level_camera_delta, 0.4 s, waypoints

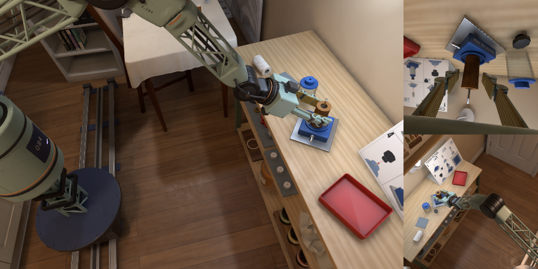R 354 770 628, 83 56 5, -6 -1 100, 76. Camera 887, -9 81 58, 99 11 0

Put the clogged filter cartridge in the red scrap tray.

R500500500500500500448
